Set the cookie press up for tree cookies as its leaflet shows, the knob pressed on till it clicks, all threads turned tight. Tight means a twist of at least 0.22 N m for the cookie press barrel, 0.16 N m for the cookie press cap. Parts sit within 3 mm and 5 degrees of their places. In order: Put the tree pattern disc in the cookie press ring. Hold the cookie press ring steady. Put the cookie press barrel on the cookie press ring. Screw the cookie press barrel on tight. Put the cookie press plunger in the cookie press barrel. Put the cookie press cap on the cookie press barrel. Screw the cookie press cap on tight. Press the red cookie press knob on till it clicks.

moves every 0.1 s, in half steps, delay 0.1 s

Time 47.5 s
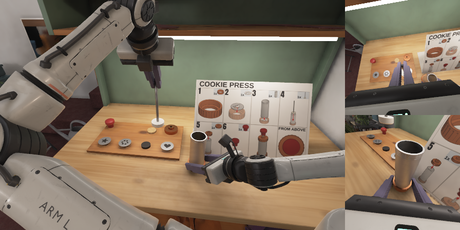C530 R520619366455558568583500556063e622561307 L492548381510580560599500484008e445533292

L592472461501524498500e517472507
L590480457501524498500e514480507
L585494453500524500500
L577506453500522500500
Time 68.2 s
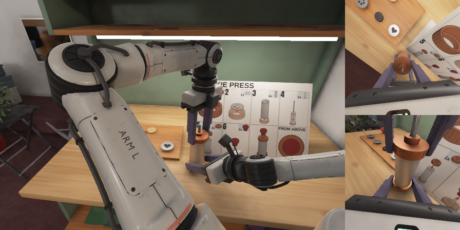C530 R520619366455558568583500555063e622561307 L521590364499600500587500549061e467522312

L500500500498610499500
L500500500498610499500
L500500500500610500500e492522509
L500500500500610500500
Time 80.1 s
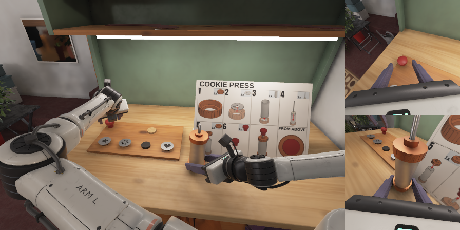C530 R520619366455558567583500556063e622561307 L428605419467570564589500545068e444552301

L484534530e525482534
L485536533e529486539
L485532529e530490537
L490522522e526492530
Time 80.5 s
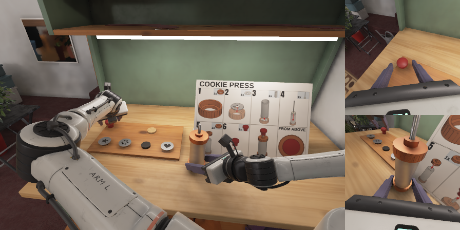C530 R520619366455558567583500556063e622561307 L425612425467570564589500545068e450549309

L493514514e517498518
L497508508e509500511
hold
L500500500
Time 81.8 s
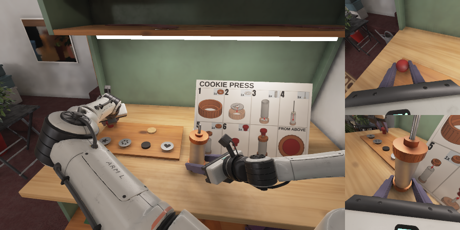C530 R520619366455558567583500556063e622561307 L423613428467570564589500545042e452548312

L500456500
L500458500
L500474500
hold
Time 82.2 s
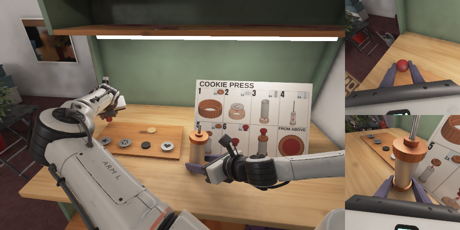C530 R520619366455558567583500556063e622561307 L423605428467570564589500545042e452546311

hold
hold
L494492455500508500500
L492484412500518500500
L511480409501522498500
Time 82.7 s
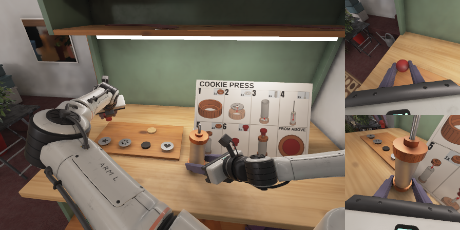C530 R520619366455558567583500556063e622561307 L422603421469569565591501542042e443550298

L536478425499522497500
L564468442498520499500
L583462452500520500500
L591458458499522502500e497530483
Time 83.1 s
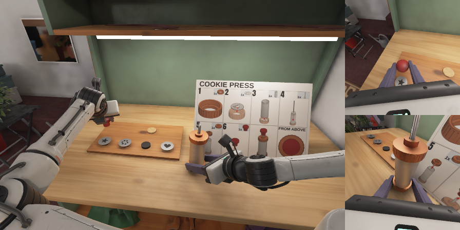C530 R520619366455558567583500556063e622561307 L433597405481569570596500526042e437570286

L593458462497522501500e498512489
L596460461498522499500e499506494
L596458461499522497500e499502497
L596460458498522499500e501498503
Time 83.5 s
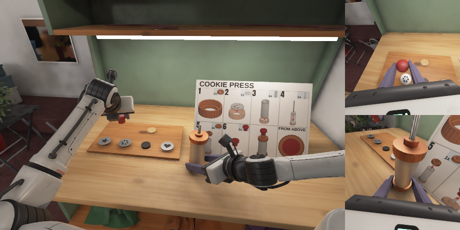C530 R520619366455558567583500556063e622561307 L453588397492569572599500510042e436572284

L597456460500522500500
L597458460498522499500
L596458461498522499500
L597458460500522500500
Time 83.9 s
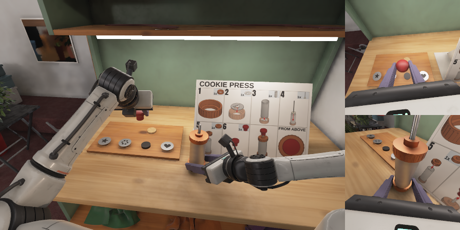C530 R520619366455558567583500556063e622561307 L475578388504569572600500494042e437568286

L597458460498522499500
L596458461498524499500
L596460458498522499500
L595466456501522498500
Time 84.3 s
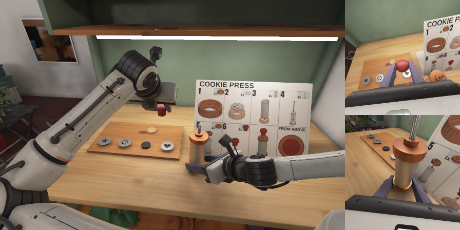C530 R520619366455558567583500556063e622561307 L496569380515570570598501478042e438557289

L595474453501522498500
L591486448500522500500
L582502450500520500500
L555520465498514499500
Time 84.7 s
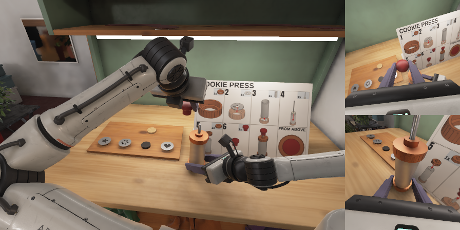C530 R520619366455558567583500556063e622561307 L517565369526569567593501463042e439547290

L526530484
L508522496
L501508498
hold
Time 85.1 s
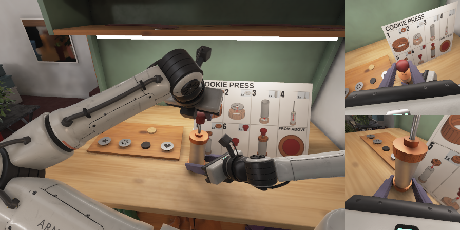C530 R520619366455558567583500556063e622561307 L522569366529570565591500459042e439548290

hold
L499506502
L499514502
L500516500
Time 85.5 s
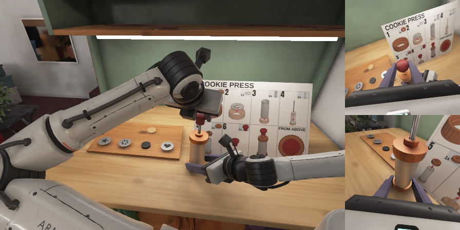C530 R520619366455558567583500556063e622561307 L522571366529570565591500459042e439549290

L500514500
L500516500
L500514500
L500508500
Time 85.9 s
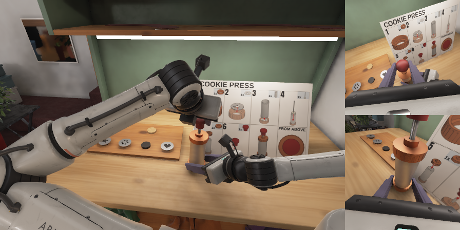C530 R520619366455558567583500556063e622561307 L522574366529570565591500459042e439551290

hold
hold
hold
L500508500
L500514500
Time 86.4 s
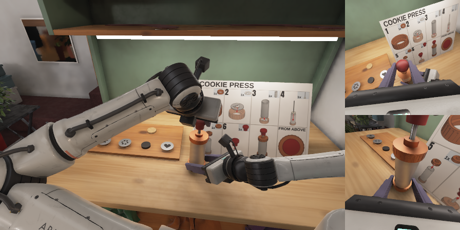C530 R520619366455558567583500556063e622561307 L522575366529570565591500459042e439552290

L500516500
L499522497
L498528499
L498534499
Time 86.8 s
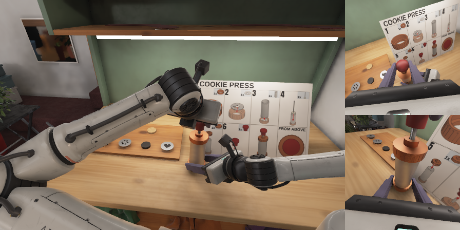C530 R520619366455558567583500556063e622561307 L522575366530568567591501459042e438555289

hold
L500532500
hold
hold
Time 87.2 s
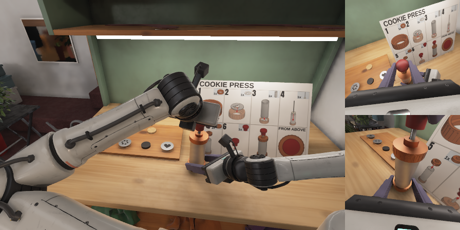C530 R520619366455558567583500556063e622561307 L522576366530567568591501459042e438555289

L498512499
L498496499
L500478500
L500462500
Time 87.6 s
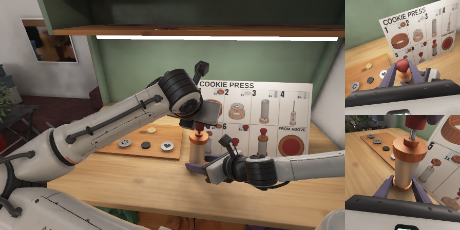C530 R520619366455558567583500556063e622561307 L522575366529570565591500459042e439551290

L500458500e504482505
L500464500
L500478500
hold
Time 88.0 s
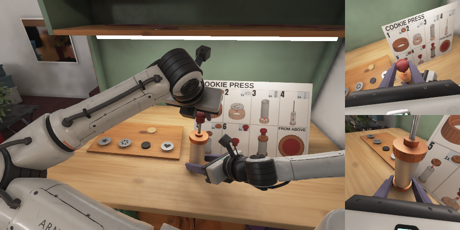C530 R520619366455558567583500556063e622561307 L522567366529570565591500459042e440548291

hold
hold
L500522500
L500544500
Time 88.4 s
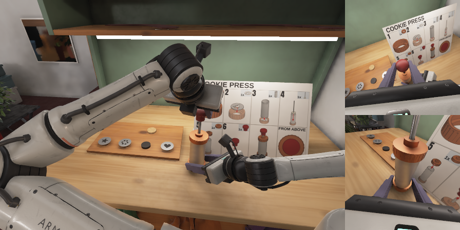C530 R520619366455558567583500556063e622561307 L522569366529570565591500459042e439549291

L500542500
R500500500500500500519 L501528498500502500533
L501514498
L500504500
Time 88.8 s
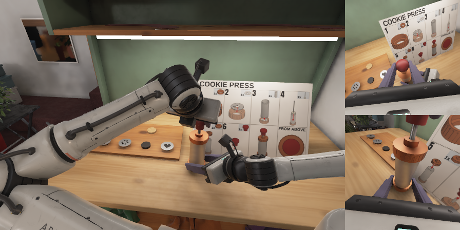C530 R520619366455558567583500556063e622561307 L522575366530570565591500458050e438553290

hold
R500500500
hold
R503496495 L498496496
R519472472 L488470475
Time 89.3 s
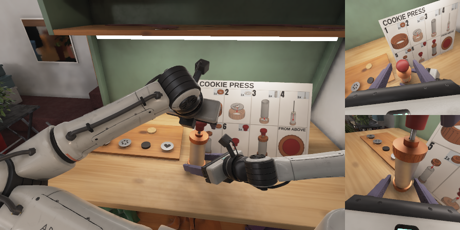C530 R520619366455558567583500556082e622560307 L522575366530570565591500458075e438553290

R534448446 L478442454
R542436434 L474430442
R543436433 L473430440
R542438434 L473430443
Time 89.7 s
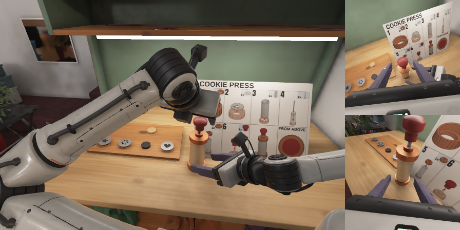C530 R528607354454558568583500556082e633551305 L517563355530569566591500458075e437555288

R539442439 L475436447
R526464462 L485460466
hold
hold
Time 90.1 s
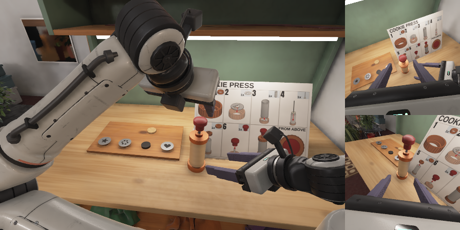C530 R535598344454558568583500556082e639545304 L513552346530570565591500458075e437553286

hold
hold
hold
R500500500
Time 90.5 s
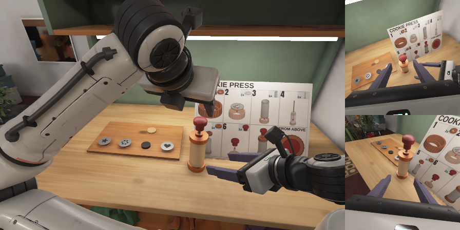C530 R534598344455558568583500556082e639545304 L513552346530570565591500458075e437553286

hold
hold
hold
hold
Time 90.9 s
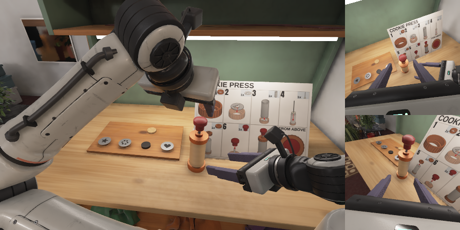C530 R534598344455558567583500556082e639545304 L513552346530570565591500458075e437553286

hold
hold
hold
hold
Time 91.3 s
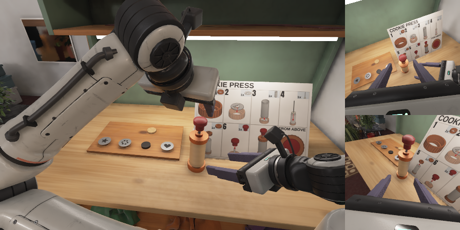C530 R534598344455558567583500556082e639545304 L513552346530570565591500458075e437553286

done
